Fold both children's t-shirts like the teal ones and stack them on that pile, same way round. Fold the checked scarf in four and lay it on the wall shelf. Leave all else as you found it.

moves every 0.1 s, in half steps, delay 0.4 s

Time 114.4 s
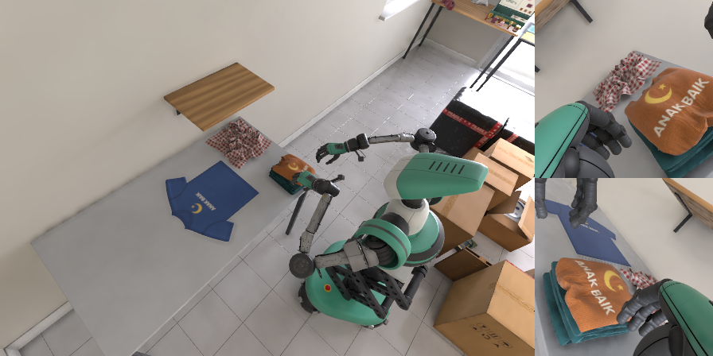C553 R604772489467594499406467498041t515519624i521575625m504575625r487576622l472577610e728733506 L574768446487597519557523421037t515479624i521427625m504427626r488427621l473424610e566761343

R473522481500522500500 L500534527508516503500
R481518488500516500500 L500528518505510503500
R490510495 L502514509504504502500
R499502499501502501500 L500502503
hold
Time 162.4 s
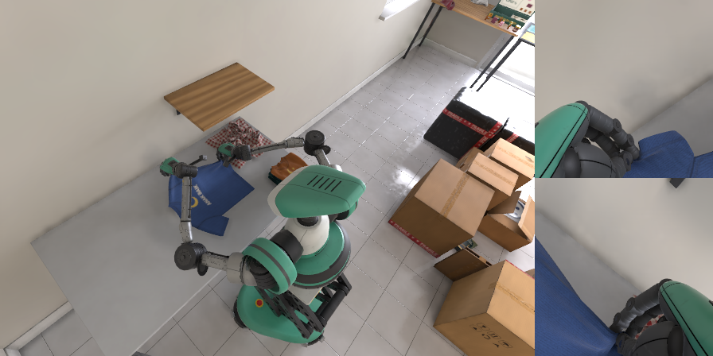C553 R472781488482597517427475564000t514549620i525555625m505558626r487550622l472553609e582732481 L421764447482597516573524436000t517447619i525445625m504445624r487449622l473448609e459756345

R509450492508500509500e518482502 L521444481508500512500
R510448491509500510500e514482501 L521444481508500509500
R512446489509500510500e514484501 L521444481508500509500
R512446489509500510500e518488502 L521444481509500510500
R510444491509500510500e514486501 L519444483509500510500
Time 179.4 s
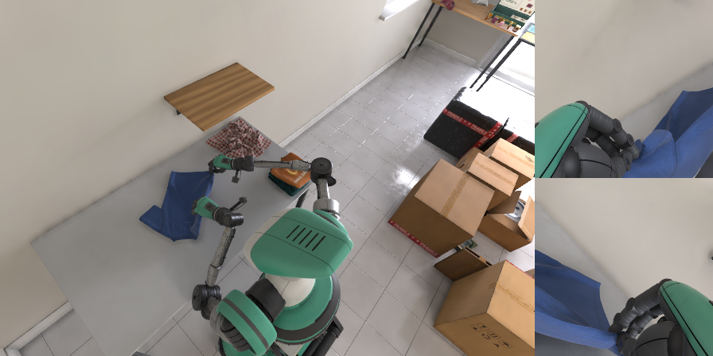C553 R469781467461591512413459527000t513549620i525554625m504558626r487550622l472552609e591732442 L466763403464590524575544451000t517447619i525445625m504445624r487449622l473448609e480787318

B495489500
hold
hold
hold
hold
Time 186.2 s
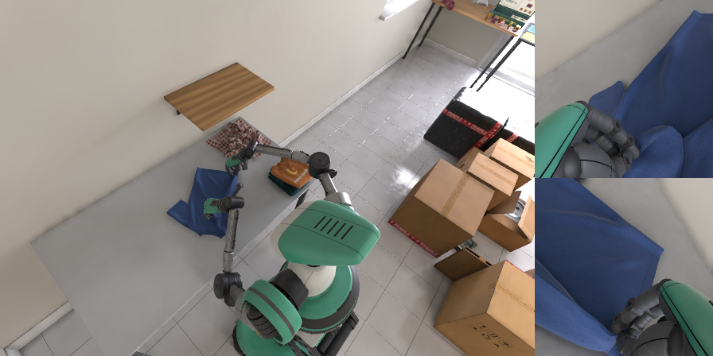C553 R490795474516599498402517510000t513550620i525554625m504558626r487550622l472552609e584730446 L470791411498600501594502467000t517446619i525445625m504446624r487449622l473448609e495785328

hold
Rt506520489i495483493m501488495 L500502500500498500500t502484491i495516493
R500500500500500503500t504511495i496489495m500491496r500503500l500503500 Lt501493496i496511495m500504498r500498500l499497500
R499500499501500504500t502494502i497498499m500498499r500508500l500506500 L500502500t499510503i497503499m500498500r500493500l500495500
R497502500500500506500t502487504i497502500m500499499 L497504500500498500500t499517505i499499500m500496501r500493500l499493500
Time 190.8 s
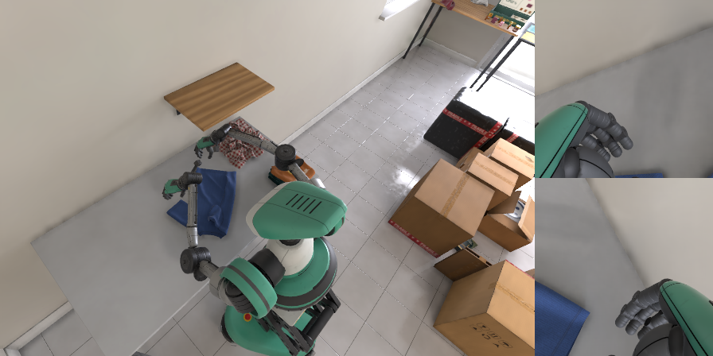C553 R449786493501600499400501509031t515524625i521570625m504570625r487570622l472572610e547731454 L425786430500600500597500478030t514476625i521431625m504431625r487430622l472428609e462771346

hold
R495498483 L498498489500502500500
R488502465 L493500477500504500500e483504472
R483506451500498500500 L488506465500508500500e474504456
R480510442 L485512460500510500500e477510451
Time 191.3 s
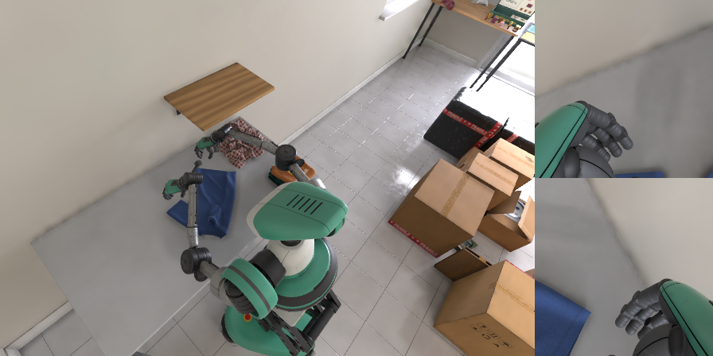C553 R449786492501600499400501509031t515524625i521570625m504570625r487570622l472572610e547731454 L426786430500600500597500477030t514476625i521431625m504431625r487430622l472428609e462771346

R483516448501498501500 L488516463500510500500
R487522461 L490520468500510500500
R490530477500498500500 L491528475500510500500
R494536487 L494538481500508500500
R496536496499498501500 L495538486500506500500
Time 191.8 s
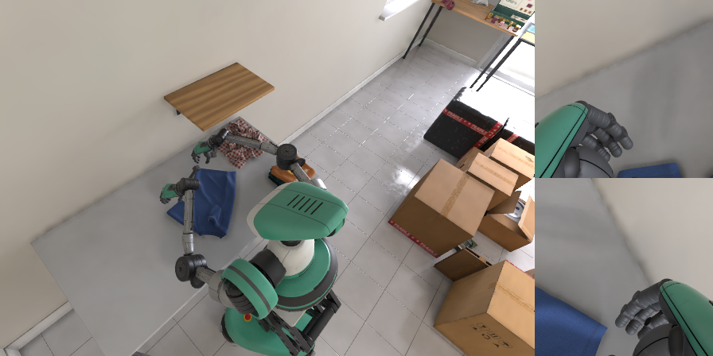C553 R445787483500600500400501508031t515524625i521570625m504570625r487570622l472572610e548730455 L423787423500600500596500472030t514476625i521431625m504431625r487430622l472428609e458773338

R499530499 L498530491500504500500
R500516500500498500500 L500516497
L501506499
L501500499
hold
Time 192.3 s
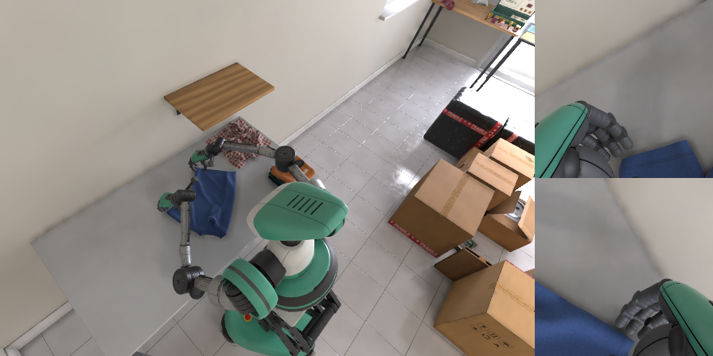C553 R443795477500600500400500507031t515524625i521570625m504570625r487570622l472572610e547734454 L421796417500600500593500464030t514476625i521431625m504431625r487430622l472428609e457778329

hold
R501500499
R501502499 L500502500
R500506500 L500506500
R500510500 L500510500
R499510499 L500512500
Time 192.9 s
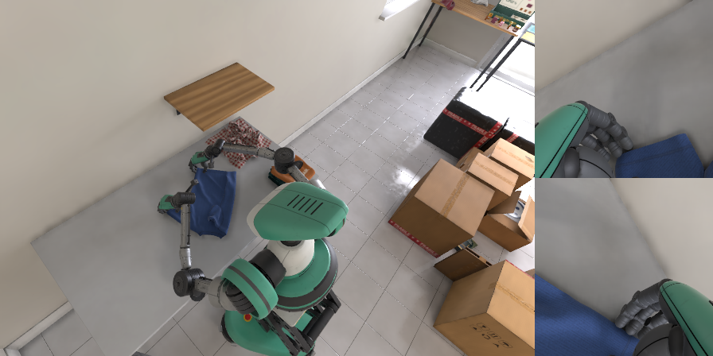C553 R443798477500600500400500506031t515524625i521570625m504570625r487570622l472572610e546736454 L421798416500600500593500464030t514476625i521431625m504431625r487430622l472428609e458778328

R500508500 L500510500
R500508500 L501508499
R501510499 L501506499t501500500
L500508500
R501508501t501501500 Lt501501500
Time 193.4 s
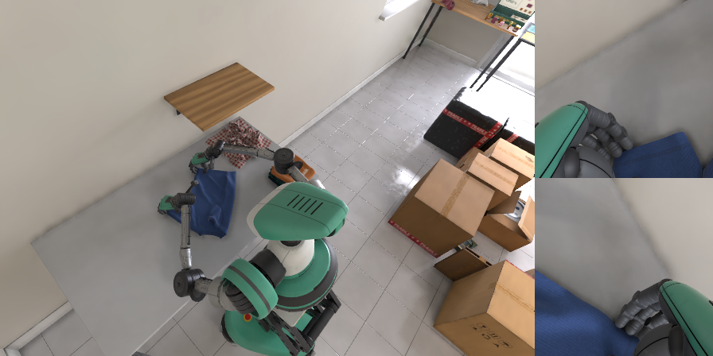C553 R443800477500600500400500506031t515524625i521570625m504570625r487570622l472572610e546737453 L421800416500600500593500464030t514476625i521431625m504431625r487430622l472428609e458779327

L500510500
R501510501t502500500
L500508500t501502500
hold
hold
Lt501502501m501499501
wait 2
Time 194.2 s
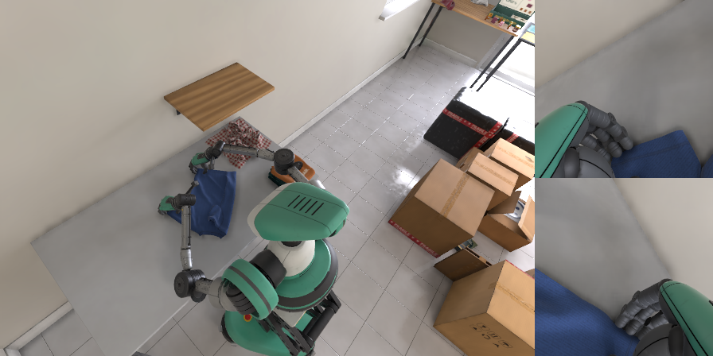C553 R443800477500600500400500506030t514525624i521570625m504570625r487570622l472572610e546737453 L421801416499600500593501464030t515475624i521431625m504431625r487430622l472428609e458779327

Rt501502500i500499500m500499500r500496500l500496500 Lt501500500m499500500r500504500l500503500
Rt502511498i500494499m500497499r500495500l500495500 Lt501492498i499505499m500503499r500506500l500506500
Rt502520495i500490498m500495499 Lt502484496i499509498m500505499
Rt502521494i500489497m500494498r500497500l500497500 Lt502482495i499510498m500505499
Rt502519493i500490497m500493498r500497500l500497500 Lt502478493i500511497m500506499r500502500l500502500
Rt501509497m500495499r500496500l500496500 L501506499t501486495i500508498m500505499r500503500l500503500
R503504500t500502500i500497500 Lt500495499i500504499m500503500r500504500l500503500
R503506500t500497502i500498500m500499501r500497500l500497500 L501506499t500501501i500503500m500501501r500504500l500504500
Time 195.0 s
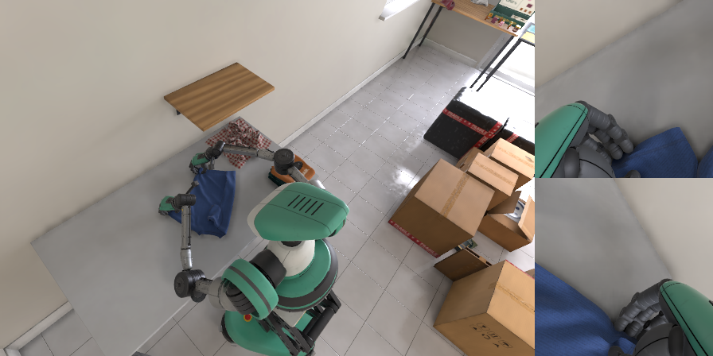C553 R443800476500600500400500506012t516537621i521563624m504566624r487565622l472567610e546737453 L421801416499600500593501464015t516466622i521437624m504434624r487435622l472434610e458780327

R503508500t499495503i500499501m500500501l500497500 Lt499504502i500502500r500503500
Rt499494503i500500501r500497500 L500508500t499506503i500501501m500499502r500503500l500503500
R501510501t499493503i500501501 Lt499506503i500499501
Rm500500501r500498500l501498500 Lt500506502l500502500
Rt500494502l501499500 L501510499l500501500
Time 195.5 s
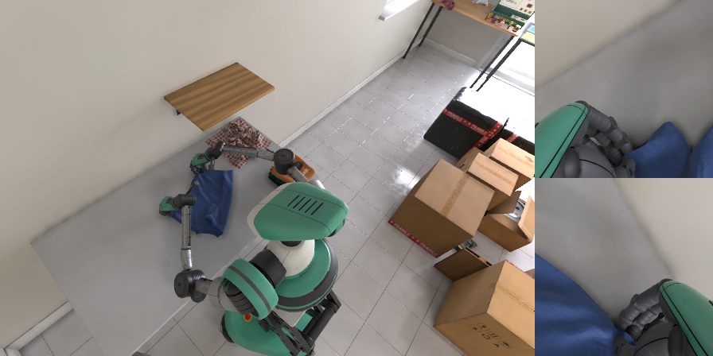C553 R443801477499600500400499506002t516543620i521560624m504561624r487560622l472562610e546737453 L421801416499600500593501464001t516456620i521441624m504440623r487440622l472438610e459780327

R503512500t500492502i500502501m500501501r500502500l500502500 Lt500507501i500497500m500497501r500498500l500498500
Rt499490503i500504501m500502501r500505500l500506500 Lt499508502i500496501r500494500l500494500
R503510500r500506500l500506500 Lt499508502i500496501m500496502l500493500
Ri500502501m500500501r500503500l500502500 Lt500502501i500500501m500498501r500501500l500501500
Rt499491502 Lt500497500i500503499m500499501r500505500l500505500
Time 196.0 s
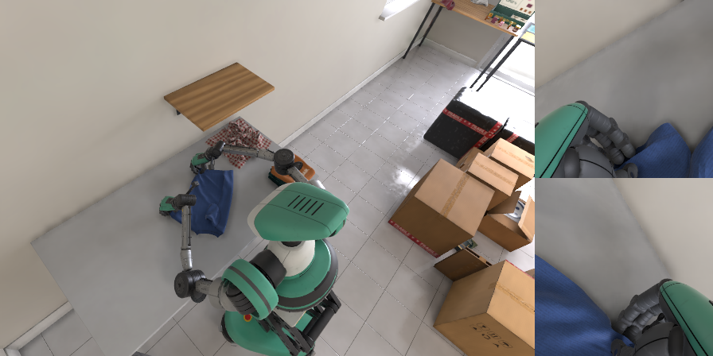C553 R443800476499600500400499506006t516540622i521560624m504561625r487558622l473560610e546737453 L421801416499600501593501464007t516462622i521440625m504440624r487442622l472440610e459780327

Rt500491502m500499500 L501510499t501495499i500505498m500500501
Rt500490503i500499500
R504510502t500497501i500498499m500498499r500495500l500495500 Lt501493498i500504499m500502500
Rt501504499i500495499m500497499r500493500l500494500 Lt501489496i500506499m500502500
Rt501511497i500493498m500496499l500494500 Lt501489496i500506498m500502499
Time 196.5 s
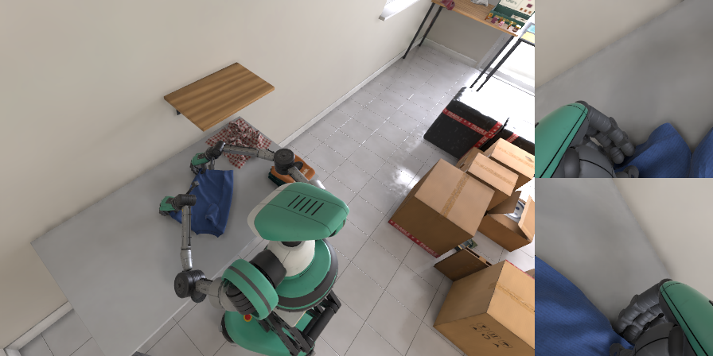C553 R443800476499600500400499506012t515535623i521562626m504562626r487563622l472564610e546737453 L422801416499600501593501464007t515462623i521440624m504439624r487442622l472440610e459780327

Rt501511496i500494498 Lt501492497i500506498m500502500r500501500l501501500
Rt502516494i499492497m500495498r500498500 Lt501487495i499509497m500503500r500502500
Rt502515494i499491497m500495498l500499500 Lt502486494m500503500
R501508499t503521490i499487495m500493497 L503508500t503479490i499514495m500505499l500501500
Rt503522489i499486495r500499500l500499500 L503510500t503478489i499515494m500506498r500501500l500502500
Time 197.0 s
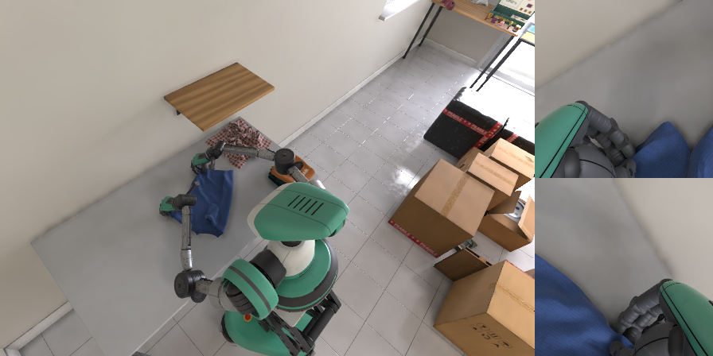C553 R443800477500600500400500506002t516541622i521557624m504559625r487556622l472558610e546737454 L422801416499600501593501464000t516457621i521442624m504442623r487443622l472441610e459780327

R501510499m501494498r500498500l500498500 L501510499r500501500
Rt503519491i500487495 Lt503480491i500514495r500502500l500502500
R501510501t504524488i500484494m501493498 Lt504476488i500517494m500506498
Rt504525487i500483493m500493497r500499500l501499500 Lt504475487i500518493l500501500
Rt503525487r500498500l501499500 Lm500507498r500501500l500501500
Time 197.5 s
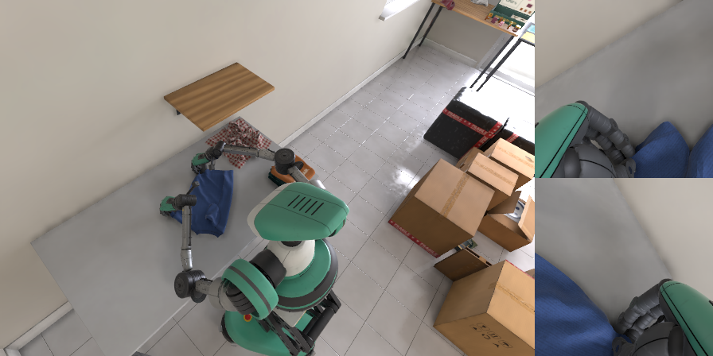C553 R443800476499600500400499506000t515543621i520557624m504555624r487554622l472556610e547737454 L422801416499600501593501464000t515456621i520442625m504444623r487445622l473443610e459780327

R501512499t503526487i498482493m500493497l500498500 Lt503474486i498518492r500501500l500502500
hold
Rm501492497 Li497519492r500501500
Rt505526486i499481492r500499500l500499500 L500508500
Rt505526486m501491496 Lm501507497
Rr500499500 Lr500501500
hold
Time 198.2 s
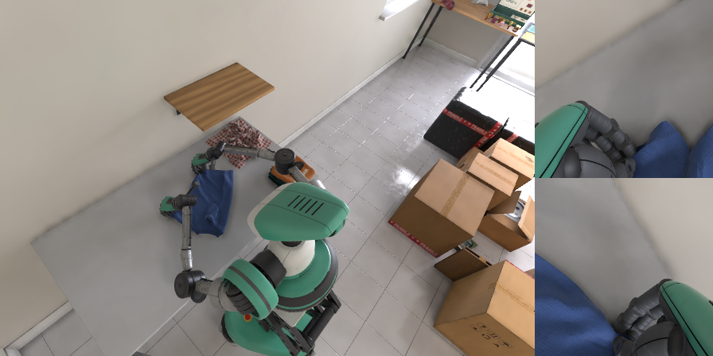C553 R444800476499600500400499506000t515545622i520556625m504554624r487551622l472553610e547737454 L422801416499600501593501464000t515455622i521442625m503446624r487447622l473446610e459780327

Rl500499500
R503510503 L500506500
R503506503501500501500 L501496499500502500500
R504502504501500504500 L506482497500502503500
R505494503500500508500 L511464498501502504500l500501500
R505488503499500511500 L516454499503504506500t504474486
R507484502501502513500 L519456497501504507500
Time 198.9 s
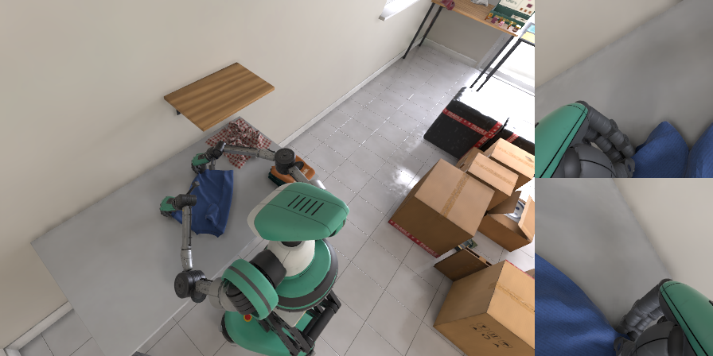C553 R443800476498600500400498505000t514545622i517557625m504554625r487550622l472552610e548737454 L422800416499600501593501463000t515455622i520442625m503445624r487448622l473446610e459780326

R506484500501500513500r500499500 L521462497501504507500
R507484502501500513500 L524466497503504506500i499521492
R507486502501500513500 L529470496504504507500
R508486500501500513500 L536472495504504507500r500501500
R511488501499500511500 L541474495504504507500t505474486i504521491m501508497
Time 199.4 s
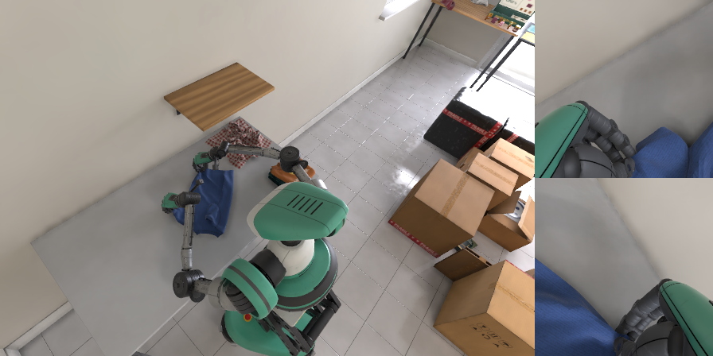C553 R444797477490599501401490506000t514545622i517557625m504554625r487550622l472552610e553737457 L426791416494600502592506461000t515455622i520442625m503445624r487449622l473447610e458779327

R511490501499500511500 L544476495502504509500l500501500
R513492499501500513500 L547482495502506509500
R513494499501500513500 L545488497504506507500t504473486i503522491m501508496
R514496501501500513500 L545494497503504506500r500501500e502504496
R514498501501500513500 L545500497503504506500
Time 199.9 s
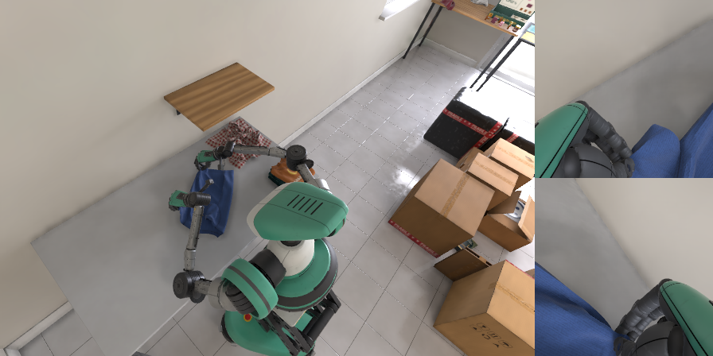C553 R446793477477597501403477506000t514545622i517557625m504554625r487549622l472552610e562737461 L436782414486599506589515457000t515455622i517442626m503446625r487449622l472447610e458780326

R514502501501500513500 L545506497504506507500
R516504499501500513500 L547512495504506507500t503474485
R516502499499500514500 L546516494503506506500
R516502499499500514500 L544520495503506506500
R517506498501500513500 L541524498504504507500
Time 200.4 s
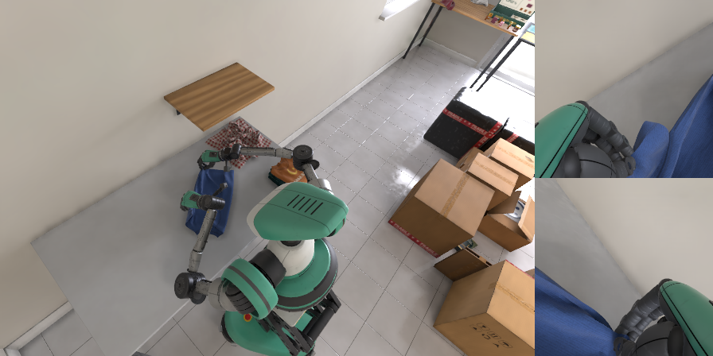C553 R449792477466594502406466506000t514544622i517557625m504554625r487549622l472552610e568738462 L447781414480598510586522454000t516453622i519441626m503447624r487450622l472448610e459781325

R517508498499500511500 L538526498503504506500
R514510498499500511500 L536526498503502503500
R514512498501500510500 L531532496503502503500
R514514498501500507500 L527532497503500503500
R513514499500500506500i503480492 L521528497503500503500
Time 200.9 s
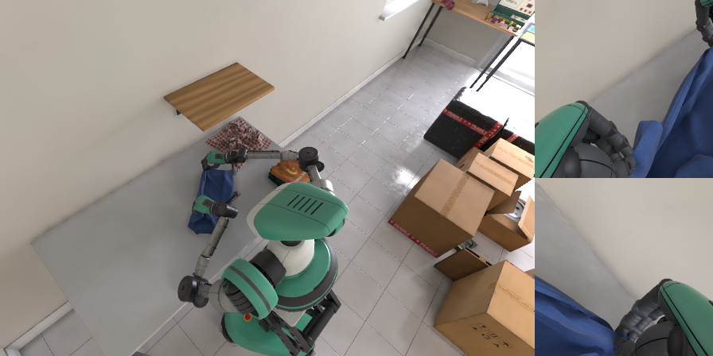C553 R453793477454589503411454506000t514544622i517557625m504554625r487549622l472552610e577742463 L460787413474595515582530451000t516453622i519441626m503447624r487450622l472448610e463785322

R506510500501500504500 L513520499
R503506500 L504510499
Rt505528485 L501502499
hold
L500500500
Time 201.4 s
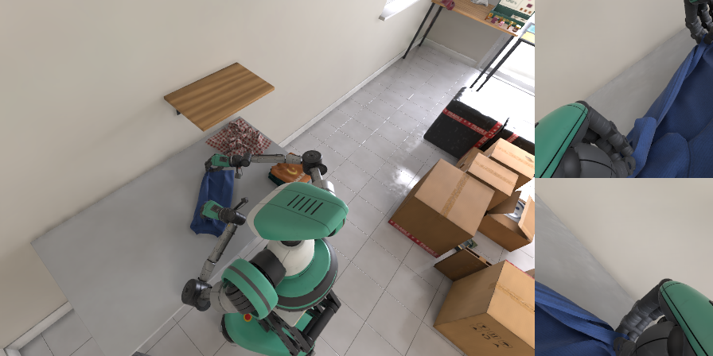C553 R456797477448586503415448505000t514544622i516557625m504554625r487549622l472552610e581746462 L466794412472594517581533451000t516453622i519441626m503447624r487450622l472448610e466788320

Rt505527486 Lt503475486
R500498500499500496500t503517492i503485494m500494497r500502500l500502500 L500500500499502499500t501484492i501517493m501504498r500498500l500498500
R500498497498500491500t502500500i504495498m500501500r500507500l499507500e491476505 L501498499497504497500t500502499i502506497m501498500r500493500l500495500e491494502
R500496497499498487500t501490502i504502500m500506501r500510500l500507500 L503496500495504494500t499512502i502500499m501494501r500489500l500491500e493494504
R501496499499498484500m500505500l500506500e484468503 L503498500493506493500t498512502r500492500
R501496499498500483500t499485502i501507500m500509500r500508500l500508500 L504498499495506491500t498517503i501494500m500490502r500492500l500492500
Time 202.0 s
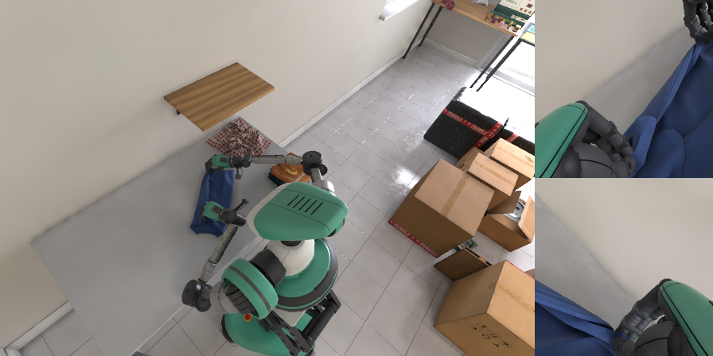C553 R457797477449586503414449505000t514544622i517557626m504554625r487550622l472552610e582746463 L466794412472595517580532450000t516453622i519441626m503447624r487450622l472448610e466789319

R503496497498500483500t499494501i500504500m500503500r500503500l501505500 L506500497495506491500t499508501i500496500m500495500r500496500
R503498497500500482500t500493500i500507500m500507500r500507500l501507500 L504500499495506491500t500508500i500493500m500493500r500493500l500493500
R501498499500500482500t500499500i500503500m500502500r500503500 L506498500496506493500t500501500i500497500m500498500r500497500l500496500
R503498497498500483500t500493500i500507500m500507500r500508500l500508500 L507498499496506493500t500506500i500493500m500493500r500493500l500492500
R504496499498500483500 L507498499493506493500m500495500
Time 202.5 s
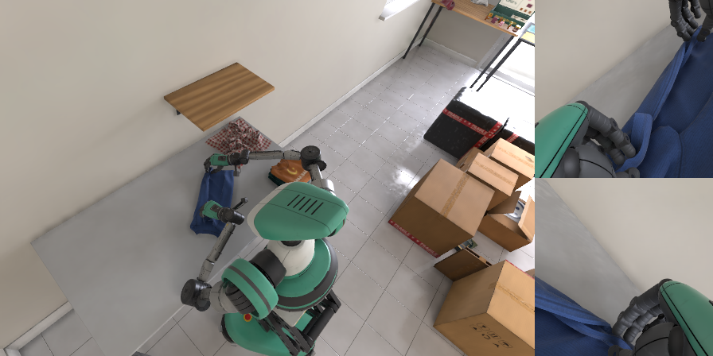C553 R457796477460592502408460505014t515532624i521561625m504561625r487561622l472562610e578739463 L467794412479597514580525445015t515468624i521439625m504438626r487439622l472437610e465788319

R504498499500500482500 L506500500492506491500t500504500
R503498497500500479500i500502500 L506500500491506490500
R503500497500500476500 L504502499489506488500
R503500497498500477500 L507502499491508490500
R504502496500500479500 L507500499492508488500
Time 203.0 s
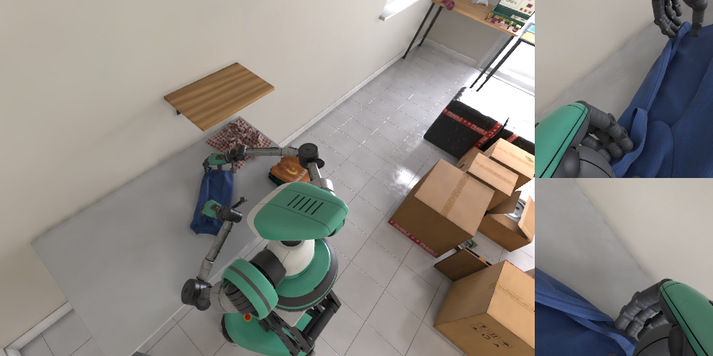C553 R459796476476597500403476506029t515525625i521569625m504569625r487569622l472571610e575735463 L469794412487599510578516440030t515475624i521431625m504431625r487430622l472428610e465788320

R506502495500500479500 L510500499492506488500
R507500496498500477500 L510502499491506490500
R510500496500500479500 L513502499491506490500
R517500495499500484500 L524502500493508493500
R527500494499500490500 L536500498496510496500
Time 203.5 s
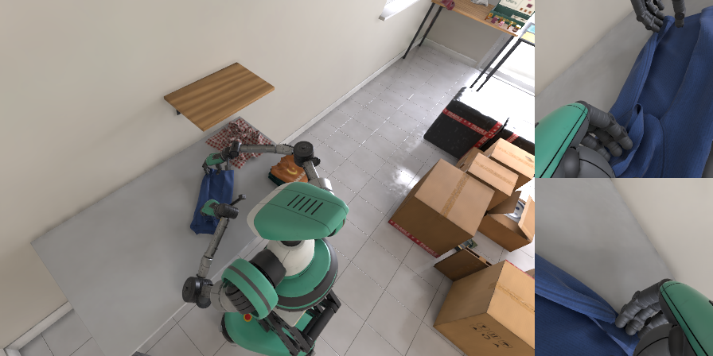C553 R461797475497600500400497506031t515524625i521570625m504570625r487570622l472572610e568732462 L471795411498600501575502434031t515476624i521430625m504430625r487430622l472427610e466787323

R536498495499500490500 L544500498496510496500
R539498495500500492500 L545500497497510497500
R531500499499498493500 L539500495496510498500
R524498503499494496500m500501500l500501500 L526498493499512499500
R517492504500490500500e514496504 L517494492503518500500
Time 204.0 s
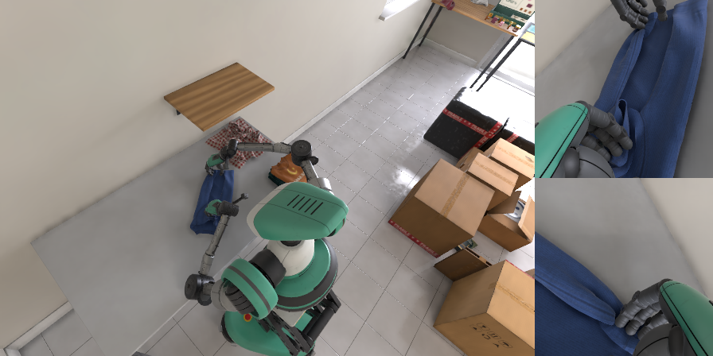C553 R466797474512599499401512506031t515524625i521570625m504570625r487570622l472572610e565730462 L478795411505600495569493428031t515476624i521430625m504430625r487430622l472427610e467788325

R514486506500486506500i500501500r500501500e520496504 L510488491504520502500t500501500i500499500r500499500
R511478506498484507500 L505480488504522502500
R511470506498484507500t500499500l500501500 L502474487505522503500m500499500l500499500
R511466506500482506500 L499468484505522503500
R509460508500482506500m500501500 L495462483505520503500t500501500e477486489
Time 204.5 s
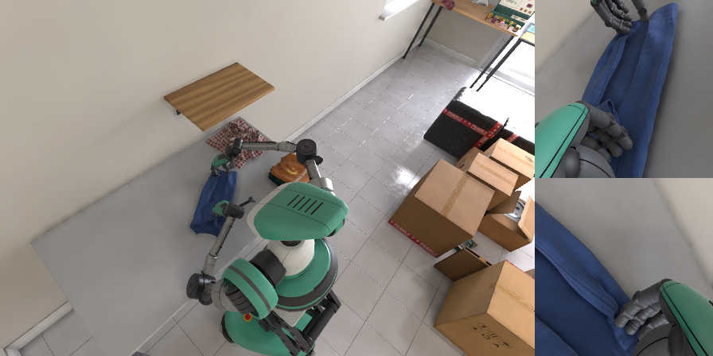C553 R474795475514599500401514499032t515523625i521570625m504570625r487570622l472573610e572728463 L486794409504600494558492419031t515476624i521430625m504430625r487429622l472427610e468789325

R508454506498484507500 L491458481505520503500e475484487
R507454505498486507500 L488458481503520503500
R504460504500488506500 L488464481501516501500
R503472503500492503500 L491474487503512500500
R501486501 L495488494
